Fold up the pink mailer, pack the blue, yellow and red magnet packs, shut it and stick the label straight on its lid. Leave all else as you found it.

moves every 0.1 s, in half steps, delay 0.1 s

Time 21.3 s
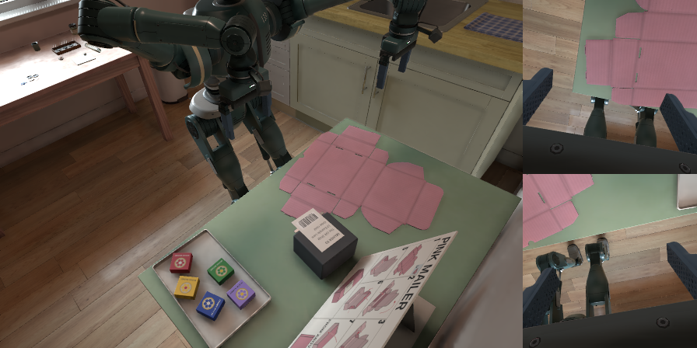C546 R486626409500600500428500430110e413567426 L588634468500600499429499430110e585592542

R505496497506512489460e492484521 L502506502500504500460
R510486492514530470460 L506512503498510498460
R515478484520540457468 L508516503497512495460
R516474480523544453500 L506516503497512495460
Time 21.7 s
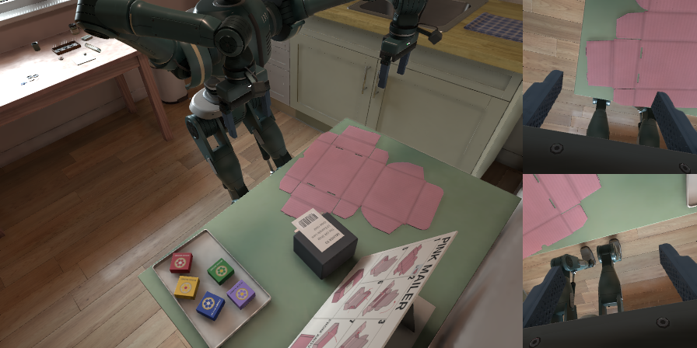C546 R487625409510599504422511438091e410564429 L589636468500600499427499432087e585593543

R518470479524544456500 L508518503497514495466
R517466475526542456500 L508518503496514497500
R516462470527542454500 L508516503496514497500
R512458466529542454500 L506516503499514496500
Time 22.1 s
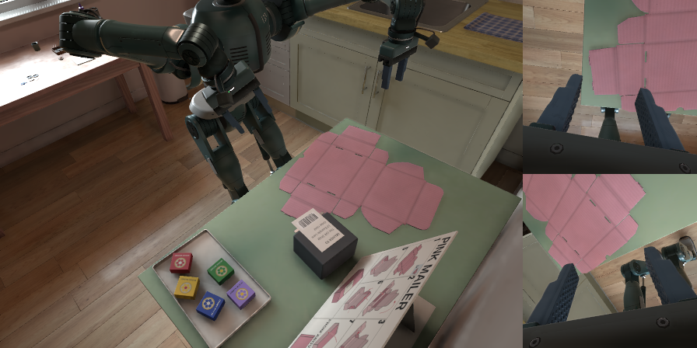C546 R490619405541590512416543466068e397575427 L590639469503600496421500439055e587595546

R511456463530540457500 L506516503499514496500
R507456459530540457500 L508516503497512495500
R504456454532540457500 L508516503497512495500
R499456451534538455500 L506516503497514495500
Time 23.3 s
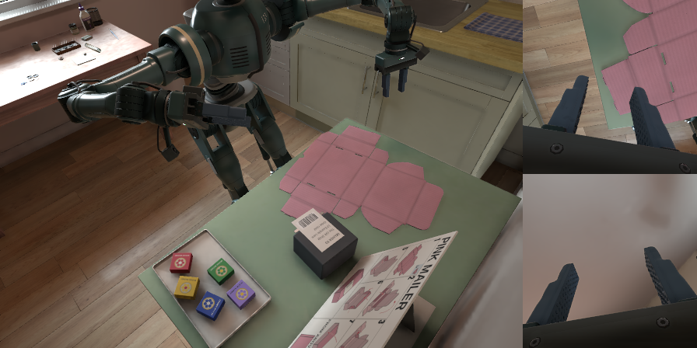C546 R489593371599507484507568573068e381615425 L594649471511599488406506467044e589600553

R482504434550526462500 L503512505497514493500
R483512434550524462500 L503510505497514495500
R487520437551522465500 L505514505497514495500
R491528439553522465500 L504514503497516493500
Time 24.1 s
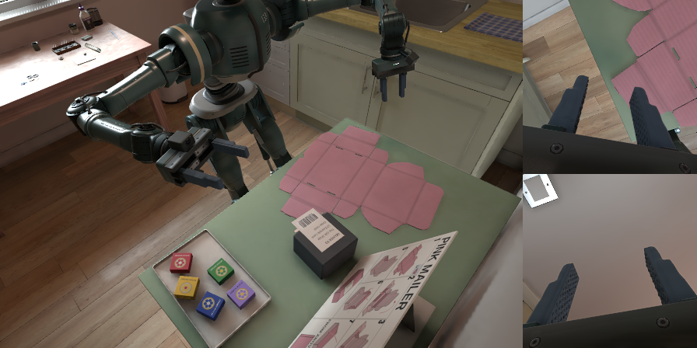C546 R484600345584485448551488585068e383622423 L595655472516597481402514487044e590603558

R509532481529508485500 L502506502498508498500
R511530486526506489500 L502504502498506498500
R513534486526506490500 L502504502499506496500
R515534486528506489500 L500504502499508496500
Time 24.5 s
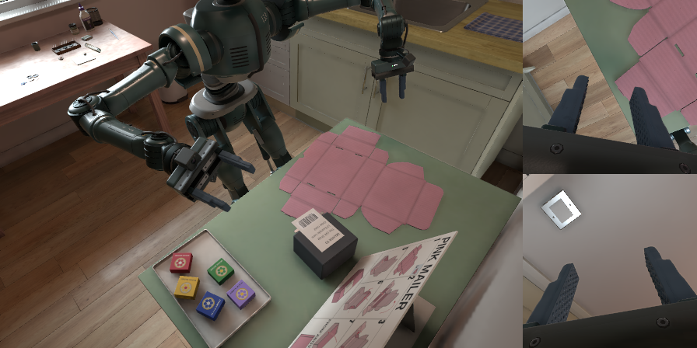C546 R486606340578488439553462576068e385621421 L596656473517596479402516493044e591604560

R529554485541508485500 L502508502497512495500
R545572488554510481500 L501510504497516493500
R560582497562510483500 L501512504497518491500
R568588508566508485500e550516472 L499512506497518491500
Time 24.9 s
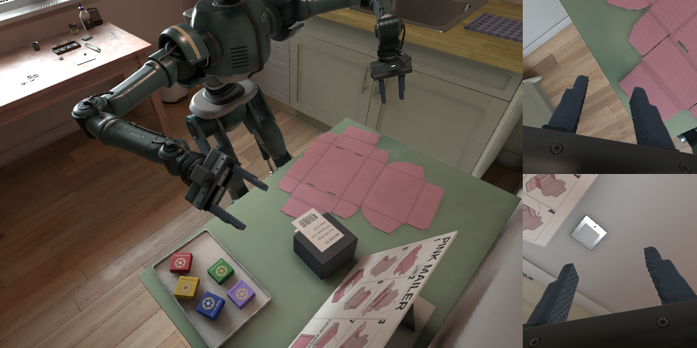C546 R492617337574499433551436557068e390621417 L596657474520595476402521501044e591605562

R577588524565506489500e558516470 L501510506497518491500
R580588539566506494500 L499510506497518491500
R584580554563506499500 L499510504496520491500
R583576568560504505500 L499508506496520489500
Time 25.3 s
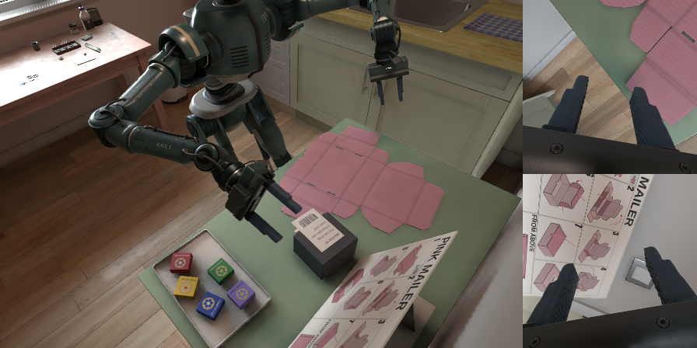C546 R509636342571526435547413517068e402623411 L596660475523593471405528514044e591606566

R579570579557504510500 L499508506498520489500
R571564588556504516500 L497508506498520489500
R561558599553506524500 L495508505498520489500e499498518
R550550607547506531500 L497508508498520487500
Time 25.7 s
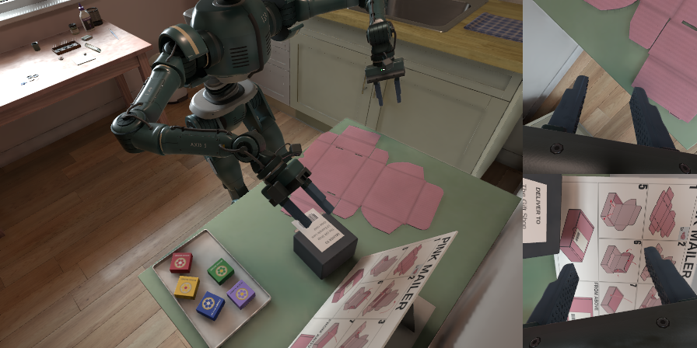C546 R526651358566557451553419477068e417625407 L596661476525590465411535528044e591608570

R534544616544508540500 L495506507497524485500
R519534611539510544500e582482497 L495506507496524487500
R508518570523506531500e553482499 L497502504497514491500
R500506522
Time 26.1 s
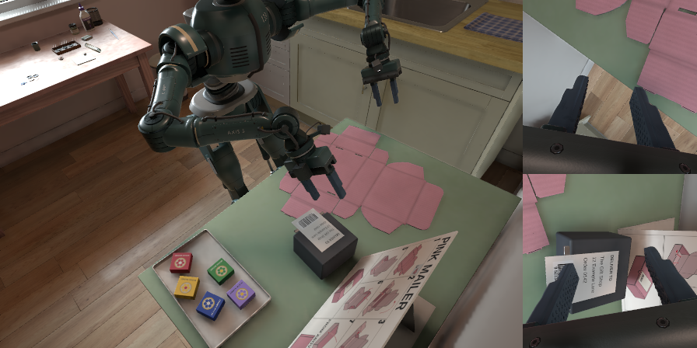C546 R534661382544585472570448451068e435623405 L595663478528587459421545541044e591608574

hold
L498500500
R502506500 L500506498
R518536501 L503536482
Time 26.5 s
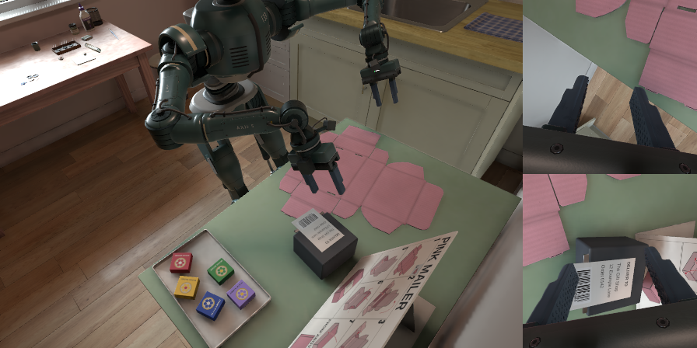C546 R534662385539588474572453449068e438622405 L595663478528586458422546542044e590608574

R536568504 L506568465
R546586504 L510584457
R544586504 L509586459
R532584502 L510584469e502530456
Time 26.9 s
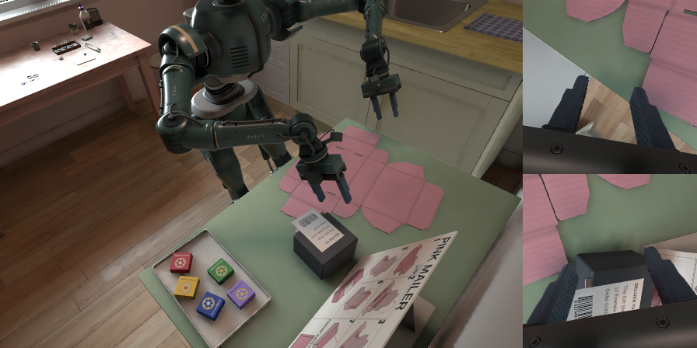C546 R540674386539588475572453449068e444627406 L596675471528587459422546542044e592613567

R522580500 L508580479
R513562498e517522509 L506560489
R507542497 L505542495
R503526496 L504528499
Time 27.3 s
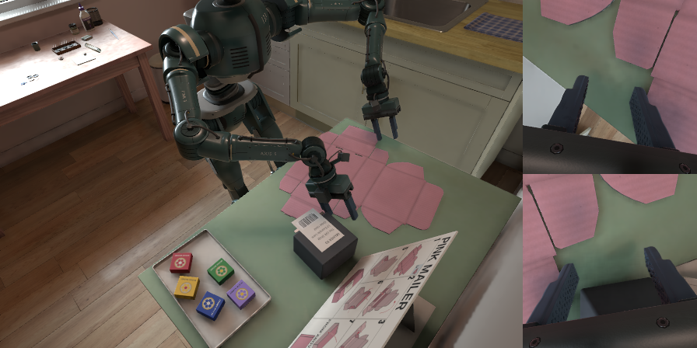C546 R545690386539588475572453449068e450634409 L598691466528587459422546542044e592620559

R500524498 L502524500
R502516498 L502518498
hold
hold
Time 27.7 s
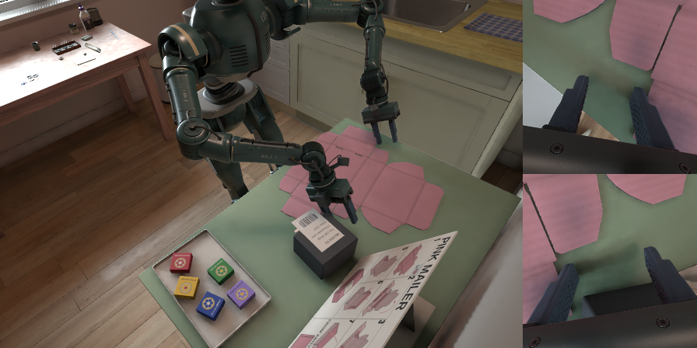C546 R546694386540588474572453449068e451636410 L598694466529586458422547542043e591621558

R499510508 L501512506
R496506520500502500500 L503506515500502500500
R499504536500506500500 L516504525502506500500
R505504552500508500500 L530504536502508500500
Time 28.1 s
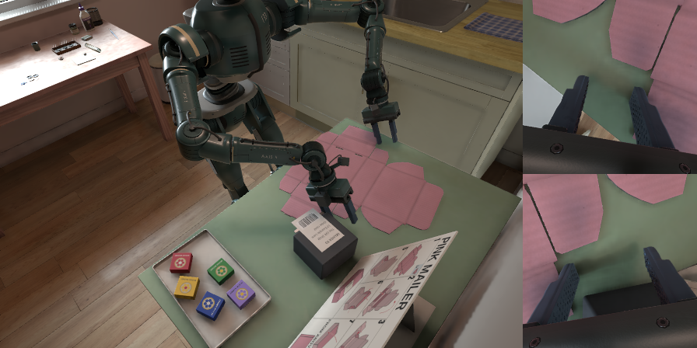C546 R546694387539588474572453449067e450635409 L598694466528586457422546543043e592621560

R510504557502508498500 L538504535500508498500
R506504554502510498500 L535504533502510498500
R501504553500512498500 L531504532502510498500
R494504554500512500500 L527504531502510498500
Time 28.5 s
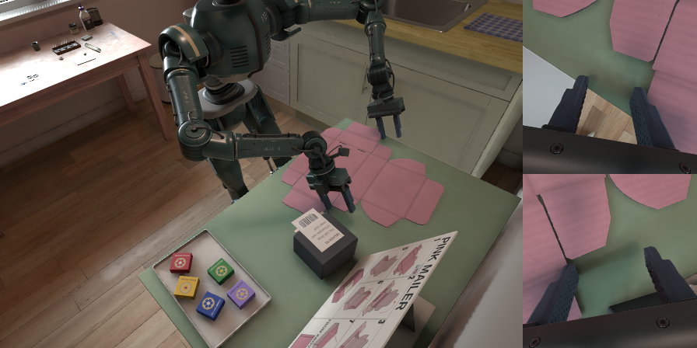C546 R546694397538588471568453444068e451636410 L604694473525586456425546548044e592620567

R488504555502510500500 L521504528500510498500
R483504548502510500500 L512502523500512500500
R480504543502510500500 L503498517500510500500
R479504535502508500500e494502499 L498496512500508500500
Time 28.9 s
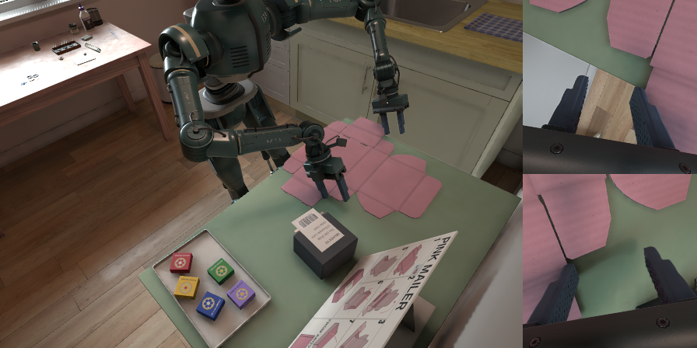C546 R544694407535588468564452439068e451638410 L608695479521586454429546554044e591620573

R486500520e494496497 L497496508
R492492513502502498500 L496490499
R488478532510502492500 L480482486502500511500
R483466562517500483500 L458476474502498523500
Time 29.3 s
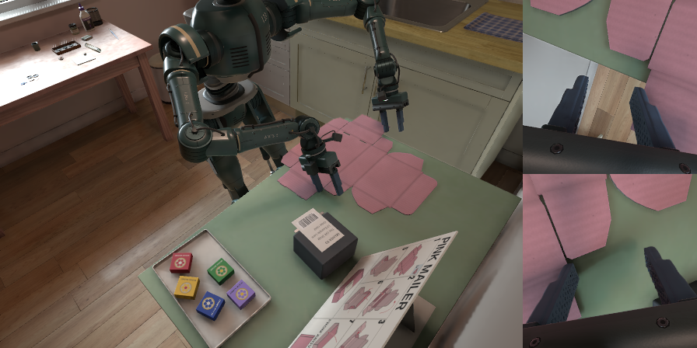C546 R541693413534588468561453436068e450638410 L608694480520586454431546556044e591619576

R478478587522498480500 L443484467503498527500
R478496602522500482500 L435496466503498527500e504494464
R479506606522500482500 L431504465503498529500
R481508606522500480500 L431504465503498529500
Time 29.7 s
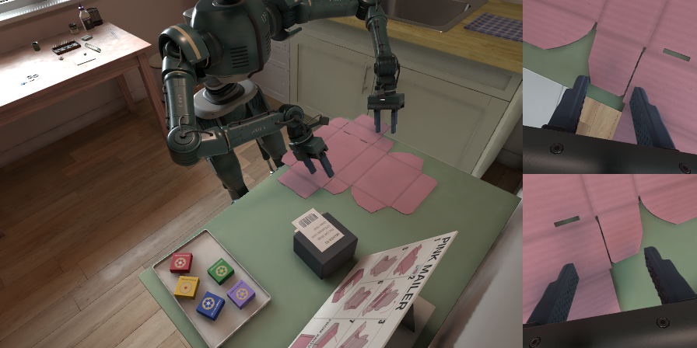C546 R537689427545587479556455431068e443640409 L598691475506589455424533556044e592618569

R478506608522500480500e482532511 L429504465503498527500
R478506608520498481500 L431504465503500527500
R478506608520498481500 L431506465503500529500
R481510606520500479500 L433508466503498527500
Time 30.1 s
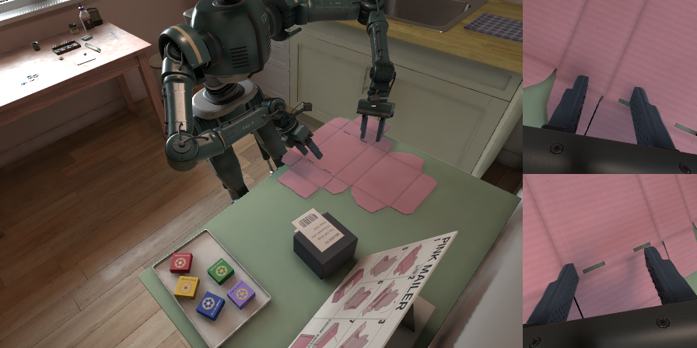C546 R531690453558581494549459423068e439648412 L581691466485589457418513556044e592620561

R483516592514504476500 L448516470503498519500
R484522576509508475500 L465524477500500510500
R488530555499514473500 L478528486e496510477
R494532531492518474500 L489524492
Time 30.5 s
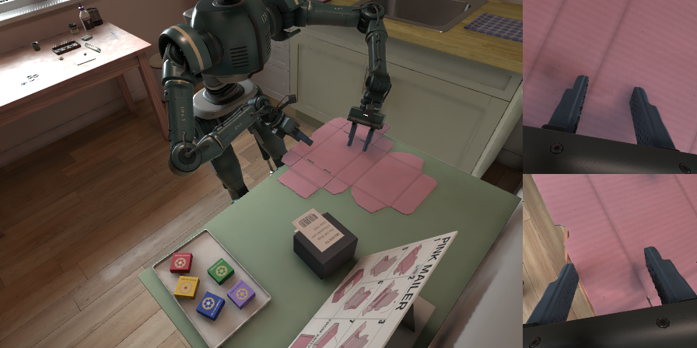C546 R527693473571570500540460417068e436662419 L570695460473587459417500555044e591625554

R498522514493512482500 L495514495
hold
hold
hold
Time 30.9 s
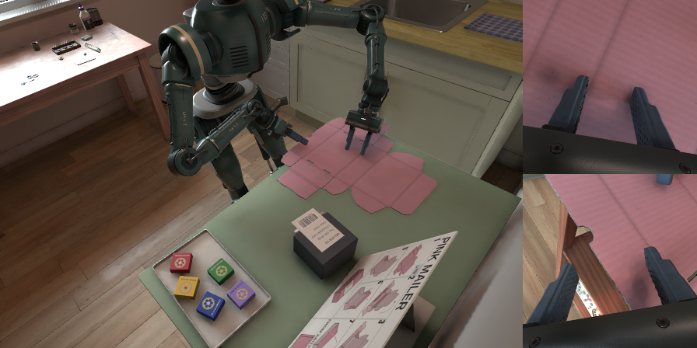C546 R526698478579560491527453416068e433670427 L568697458473587458417500555044e591625552

hold
hold
R512506488
R522510478500502500500
R527506472
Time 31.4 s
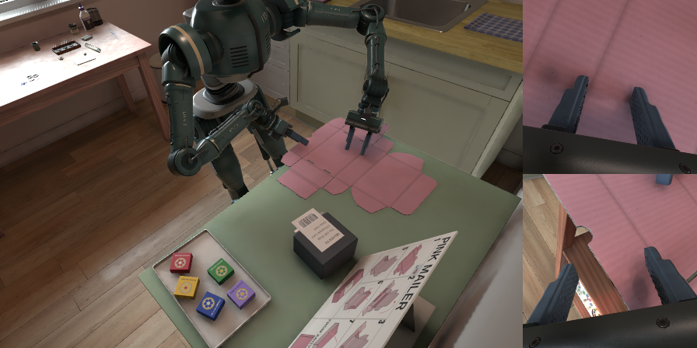C546 R527698477579561491527453416068e433670426 L568697458473587458417500555044e591625552

R525498474
R518478481
R513460486498500502500
R520442481492500511500e551466477
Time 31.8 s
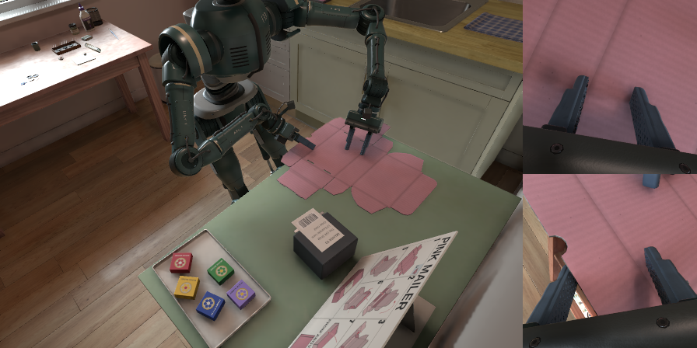C546 R532697472579561491526453416069e435668425 L568697458473586458417500555044e591625552

R531434477488496520500
R538444468489494525500
R543462463495492526500
R546480458502492525500
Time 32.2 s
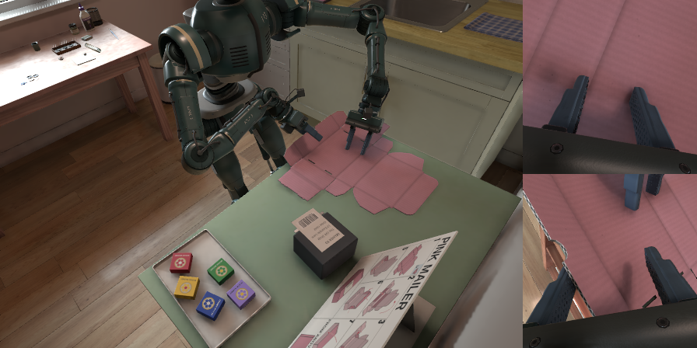C546 R536687469573568489534451419069e447659419 L568696458472586457417500555043e591625552

R549494456506492521500
R544510457513490517500
R539522462518490511500
R534536468518490511500
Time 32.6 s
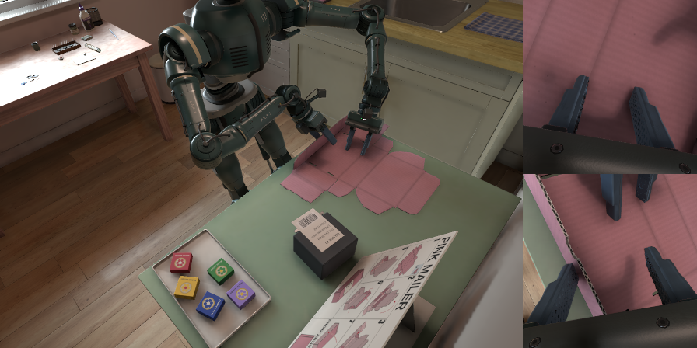C546 R546685460558581499550463421069e454651417 L568697458472586457417500555043e590625551

R529544473518488515500
R522550480516488515500
R515552484512490512500
R511550486504496509500
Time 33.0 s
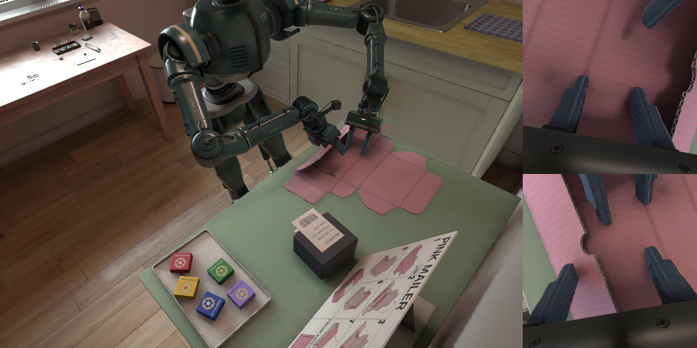C546 R551690456550585514559479422069e456650417 L568697458473586457417501555043e590625551

hold
hold
hold
hold
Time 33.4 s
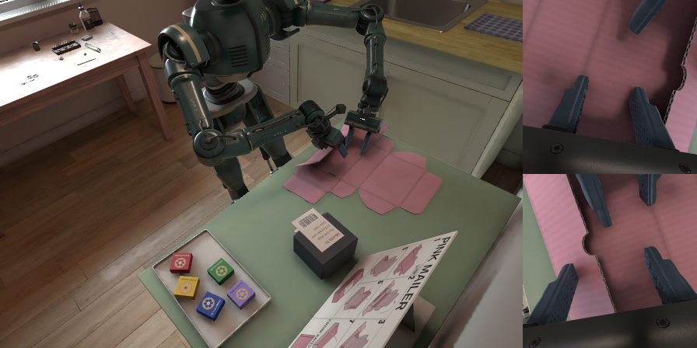C546 R552691456545586523563488423069e457650417 L568697458473586458417501555044e590625551

hold
L504512503
hold
hold
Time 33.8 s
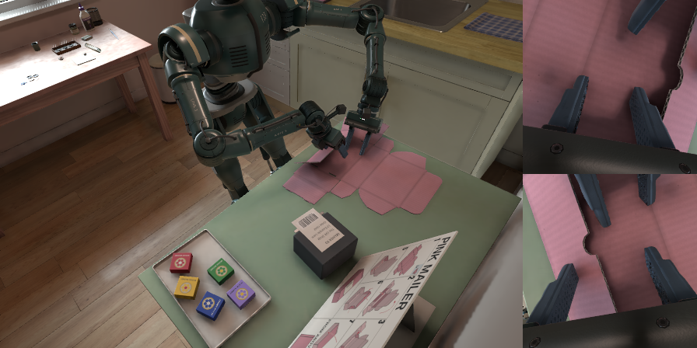C546 R552691456545586523563488423069e457650417 L568697458472586458417501555044e590625551

R504536489
hold
hold
hold
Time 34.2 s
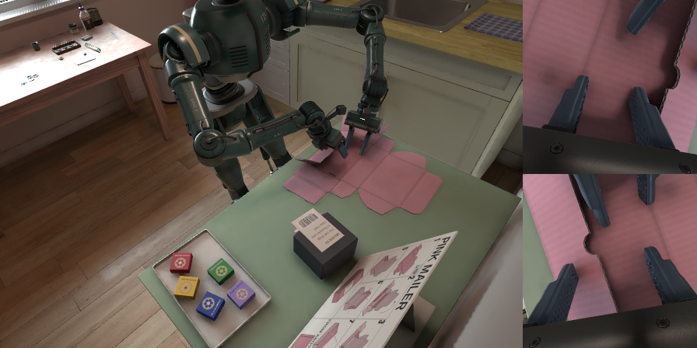C546 R552692455545586523563487423069e457650417 L568697458472586458417501555044e590625552

R502534490
R502536490
hold
hold
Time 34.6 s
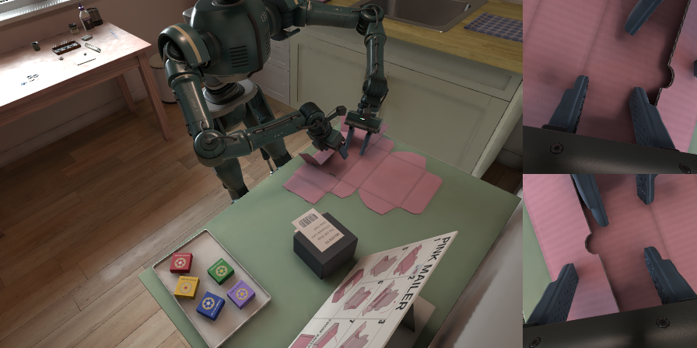C546 R552693455545586522563487423068e457651417 L568697458472586458417500555044e591625552

hold
hold
hold
hold
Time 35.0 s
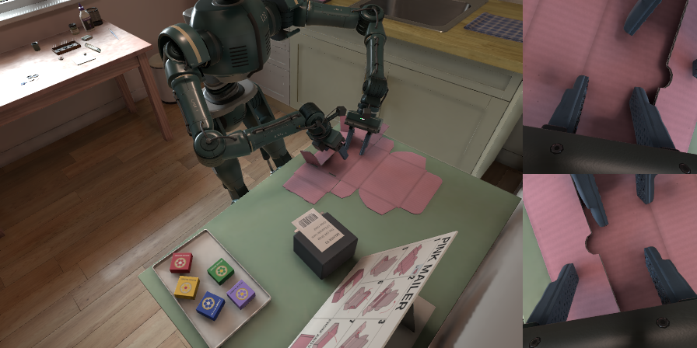C546 R552693455546586522563486423068e457651417 L568697458472586458417500555044e590625552

R500510502495490503500
R496492509499480506500 L506510503504498503496
R489486516504482509500 L511492508506492511500
R480488523506488511462 L518472515510486524500
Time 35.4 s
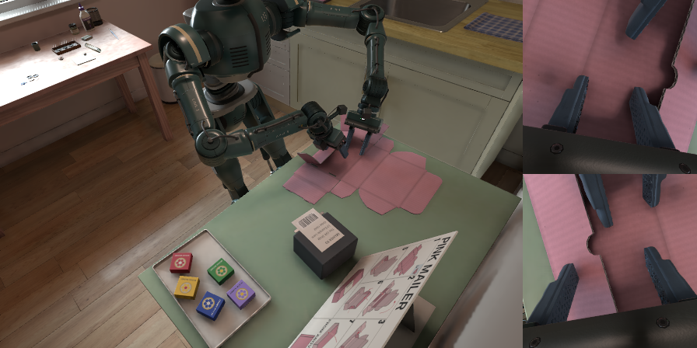C546 R552692456543587524567488426068e459649417 L568697458472586458417500555044e591625552

R463490538501492516500 L520456514511482530500
R450494550498492520460 L518452511511482530500
R458510539493494519465 L520452514511482530500
R476524520489498514460 L522454514511482530500
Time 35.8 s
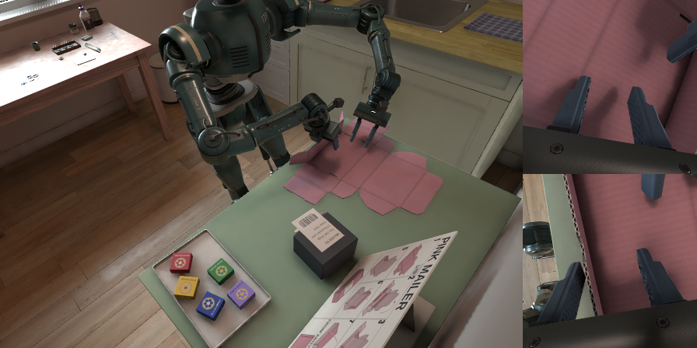C546 R545689464529591530574499433050e460648417 L572689461460582460413479544040e591625556

R490520508492500509460 L523458516511482530500
L523458516511482530500
L523460518511482530500
L527464519511482530500e502494513
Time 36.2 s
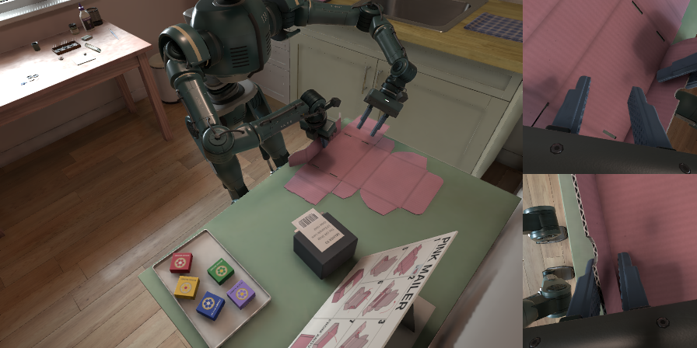C546 R541692467522594526575500433018e463648418 L576680464448576460415458532040e591624559

R500490498504500499500e495492493 L529466521511482530500e502494513
R499476496511500496500 L531466522511480530500
R497458493519498493500 L530468524511480530500
R492450488525494494500 L532470526511482530500
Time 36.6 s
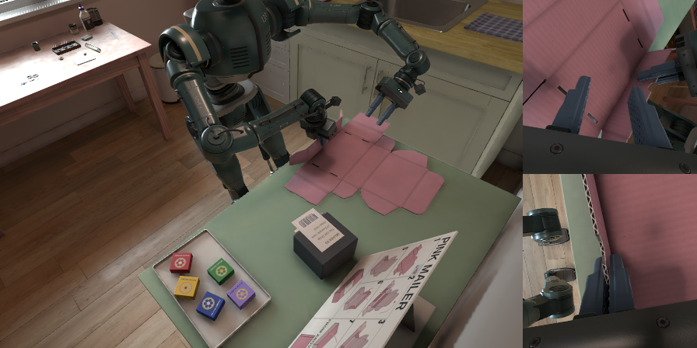C546 R541690466524593529575501434002e462646417 L583670469437564457425435514040e591624562

R491454484523486496500 L532470524511482530500
R487466483517482497500 L534474524511482530500e498516512
R486472485513480498500 L532478524511482530500e496526513
R487474483513480498500 L530484524509482530500e496532511
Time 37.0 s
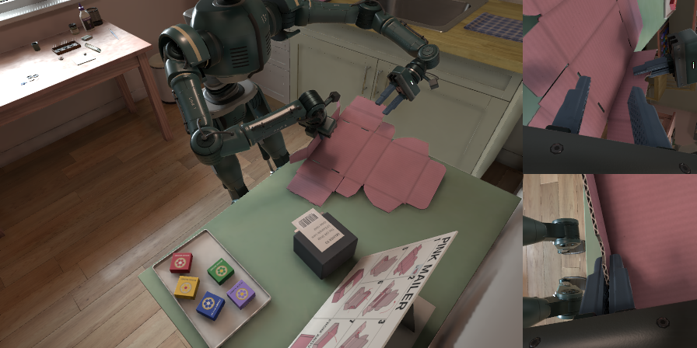C546 R540681463524587544580508440002e456645414 L589665474430553453439421501040e591625565

R486480485511478498500 L530490524509482530500e494532513
R488486486508478499500 L528498523511482530500e494532509
R490488486506478501500 L527508521511482530500e490538508
R490490488506480501500 L525518519511482530500e489542504
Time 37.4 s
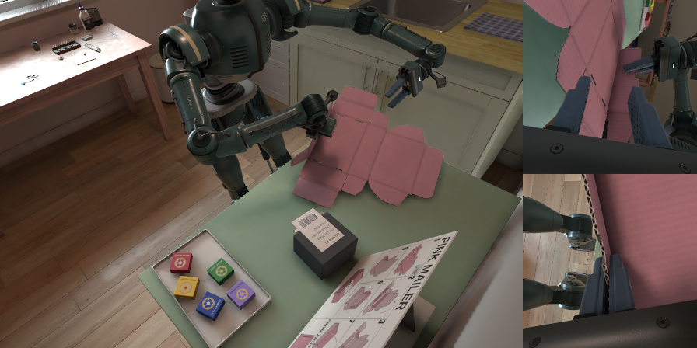C546 R536676460516582554589512456002e456644414 L596661480426539445462408486040e590632568

R495494493504488501500 L523530516511482530500e487544502
L521540516511482530500e486546499
L520546516511482530500e482548499
L518544515509482528500e484544497
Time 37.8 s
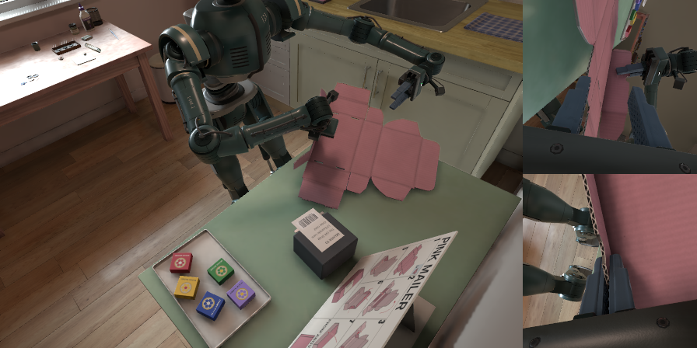C546 R535674458510581558593513465002e457644414 L602667484426526438487404475040e587642569

L511526508505488517500e490526498
Le496510497
L500500500
hold
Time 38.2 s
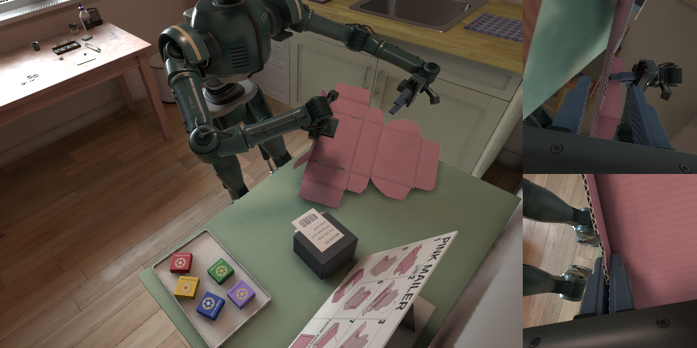C546 R535674458510581558593513465002e457643414 L604673486429518432503404471040e585648568

hold
hold
L478506478
L455512457
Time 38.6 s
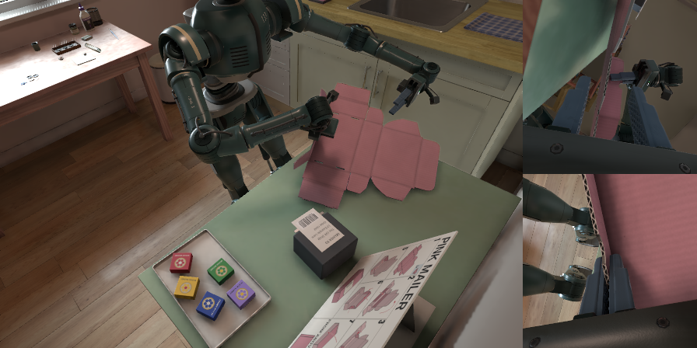C546 R535674458510581558593513465002e457643414 L604673486429519432503404471040e585648568

L446514450e488528498
L448512452
L451512455
L455512457500500500486
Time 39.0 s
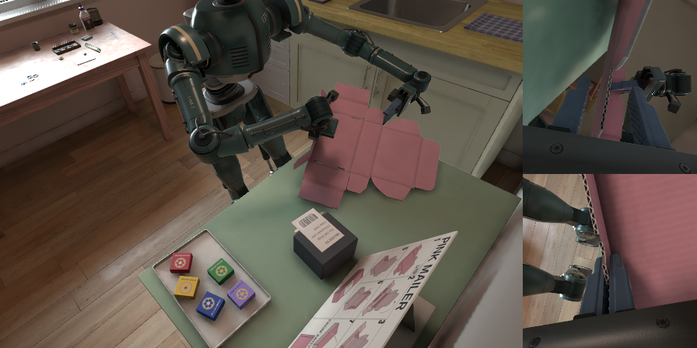C546 R535674458510581558593513465002e457644414 L592676475429519433503404471040e583653568

L462512465
L470508474
L484504485
hold
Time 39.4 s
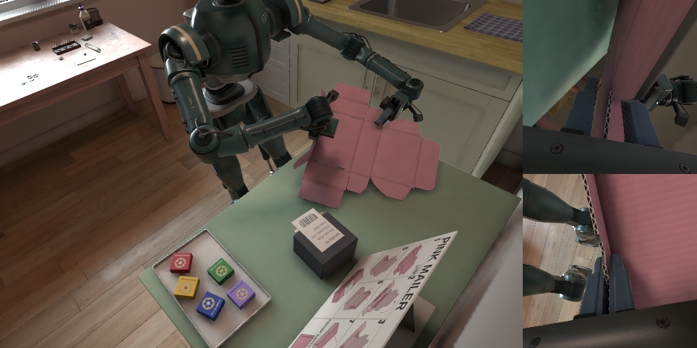C546 R535674458510581558593513465002e457644414 L585678468428519433503405470026e581655566

hold
L500500500500500500474
hold
hold
